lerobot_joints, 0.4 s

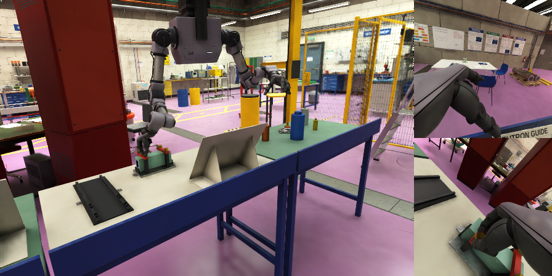R joints -8 10 86 -10 -110 148, 239 -420 129, 0 -1 -100, -87 -50 1, 19, tips 22 30 124, 22 62 126, 5 66 125, -12 42 56, -28 40 51. L joints -18 30 132 29 -41 52, 459 261 427, 40 -63 -66, -92 -32 -24, 96, tips 15 12 123, 26 -105 124, 5 -106 125, -16 -106 122, -40 -102 103. Torso joints 765. Base. Camera 1544 -568 569, -89 35 -28, 38 92 -4
{"right_j1.pos": -8.0, "right_j2.pos": 10.0, "right_j3.pos": 85.6, "right_j4.pos": -9.6, "right_j5.pos": -109.6, "right_j6.pos": 148.1, "right_grip.pos": 20, "right_thumb_x.pos": 21.9, "right_thumb_y.pos": 29.8, "right_thumb_z.pos": 124.4, "right_index_x.pos": 21.8, "right_index_y.pos": 62.3, "right_index_z.pos": 125.6, "right_middle_x.pos": 5.0, "right_middle_y.pos": 65.5, "right_middle_z.pos": 125.0, "right_ring_x.pos": -11.7, "right_ring_y.pos": 42.5, "right_ring_z.pos": 55.8, "right_little_x.pos": -27.8, "right_little_y.pos": 40.4, "right_little_z.pos": 50.8, "left_j1.pos": -18.0, "left_j2.pos": 30.2, "left_j3.pos": 132.1, "left_j4.pos": 28.7, "left_j5.pos": -41.4, "left_j6.pos": 51.7, "left_grip.pos": 100, "left_thumb_x.pos": 15.1, "left_thumb_y.pos": 12.0, "left_thumb_z.pos": 123.1, "left_index_x.pos": 25.9, "left_index_y.pos": -105.5, "left_index_z.pos": 124.4, "left_middle_x.pos": 5.0, "left_middle_y.pos": -106.3, "left_middle_z.pos": 125.3, "left_ring_x.pos": -16.1, "left_ring_y.pos": -106.4, "left_ring_z.pos": 121.7, "left_little_x.pos": -39.7, "left_little_y.pos": -102.1, "left_little_z.pos": 103.1, "t1.pos": 764.5, "forward.pos": 0.0, "left.pos": 0.0, "turn_left.pos": 0.0}

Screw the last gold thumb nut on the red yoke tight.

{"right_j1.pos": -8.2, "right_j2.pos": 10.0, "right_j3.pos": 85.7, "right_j4.pos": -9.2, "right_j5.pos": -109.5, "right_j6.pos": 147.8, "right_grip.pos": 35, "right_thumb_x.pos": 15.6, "right_thumb_y.pos": 21.8, "right_thumb_z.pos": 124.0, "right_index_x.pos": 22.9, "right_index_y.pos": 72.1, "right_index_z.pos": 125.2, "right_middle_x.pos": 5.0, "right_middle_y.pos": 72.4, "right_middle_z.pos": 125.6, "right_ring_x.pos": -11.7, "right_ring_y.pos": 40.5, "right_ring_z.pos": 61.8, "right_little_x.pos": -26.8, "right_little_y.pos": 38.4, "right_little_z.pos": 55.8, "left_j1.pos": -18.0, "left_j2.pos": 30.1, "left_j3.pos": 132.1, "left_j4.pos": 28.7, "left_j5.pos": -41.4, "left_j6.pos": 51.7, "left_grip.pos": 100, "left_thumb_x.pos": 15.0, "left_thumb_y.pos": 11.9, "left_thumb_z.pos": 123.1, "left_index_x.pos": 25.9, "left_index_y.pos": -105.4, "left_index_z.pos": 124.4, "left_middle_x.pos": 5.0, "left_middle_y.pos": -106.2, "left_middle_z.pos": 125.3, "left_ring_x.pos": -16.1, "left_ring_y.pos": -106.4, "left_ring_z.pos": 121.6, "left_little_x.pos": -39.7, "left_little_y.pos": -102.0, "left_little_z.pos": 103.2, "t1.pos": 764.3, "forward.pos": 0.2, "left.pos": -0.2, "turn_left.pos": 0.0}
